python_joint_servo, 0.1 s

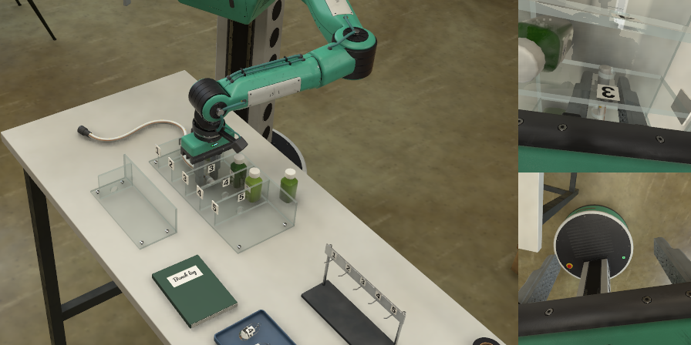R joints 99 43 -73 129 110 -103 89, 396 -152 197, 0 0 -100, 0 -100 0, 110. L joints 87 44 -89 77 88 -88 -82, 698 328 23, 0 -1 -100, 91 -42 0, 29. Torso joints 551. Base. Camera 1880 1002 1183, -70 -32 -64, -47 88 7
right.servo_j([1.735, 0.757, -1.281, 2.259, 1.924, -1.799, 1.561])
right.gripper.move(0.110)
left.servo_j([1.513, 0.766, -1.548, 1.337, 1.538, -1.536, -1.429])
left.gripper.move(0.029)
torso.move(0.551)
base.move(0.000, 0.000, 0.000)

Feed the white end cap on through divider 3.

left.servo_j([1.510, 0.763, -1.548, 1.354, 1.536, -1.535, -1.411])
